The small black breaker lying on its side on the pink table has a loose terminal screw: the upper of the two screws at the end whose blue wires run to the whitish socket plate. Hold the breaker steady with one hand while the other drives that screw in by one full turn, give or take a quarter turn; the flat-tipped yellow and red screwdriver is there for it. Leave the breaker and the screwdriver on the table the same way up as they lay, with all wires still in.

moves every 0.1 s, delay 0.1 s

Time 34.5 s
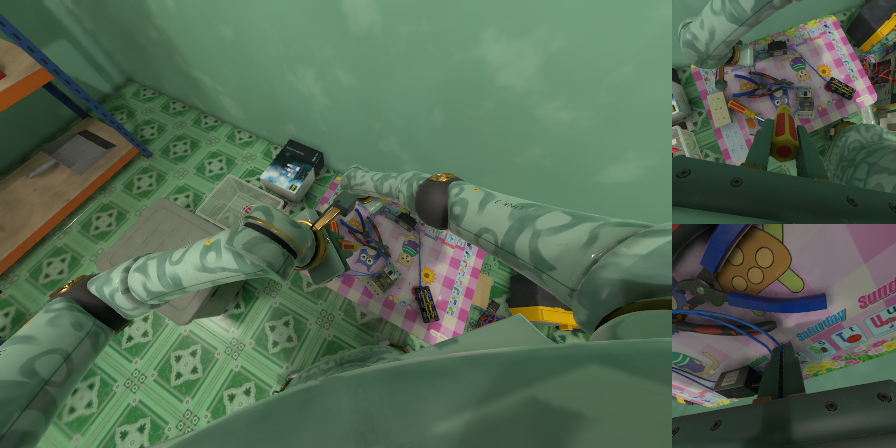C566 R537680341542591504451519585002e546581295 L504605283543587526543505410025e414582254

R501499498
R502499498
R502499499
R502499498500501500500
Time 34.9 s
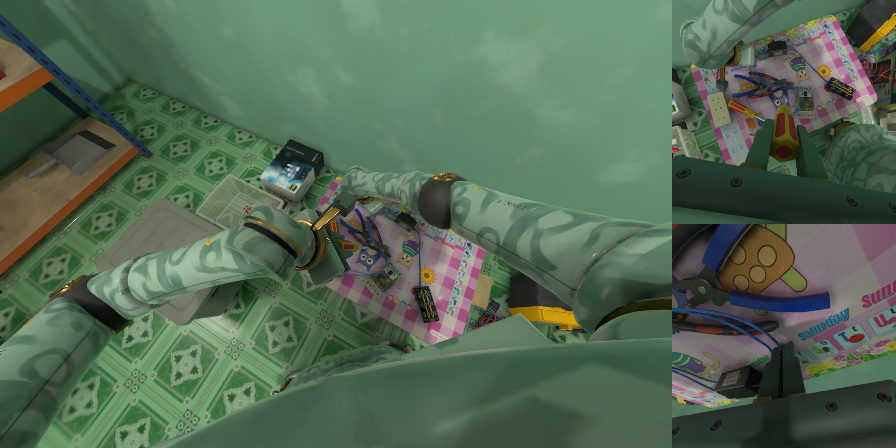C566 R538680340542591504451519585002e548581295 L504605283543587526543505410025e414582254

hold
hold
R501500500
hold
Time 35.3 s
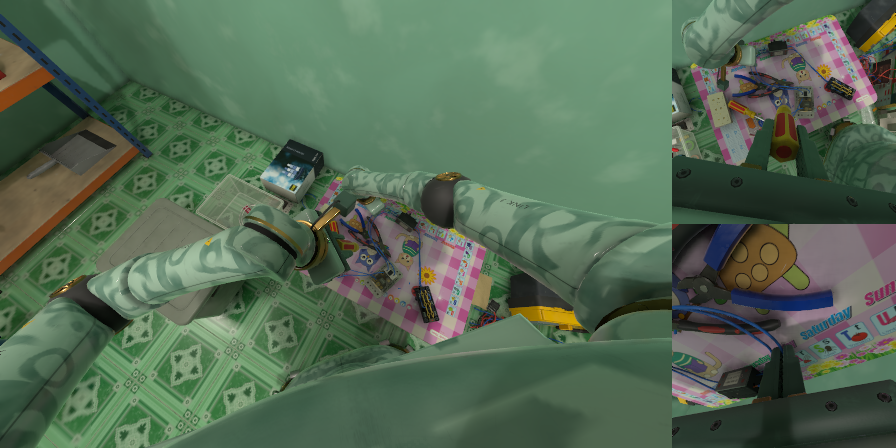C566 R538680340542591503451519585002e549581296 L504605283543587526543505410025e414582254

hold
hold
hold
hold
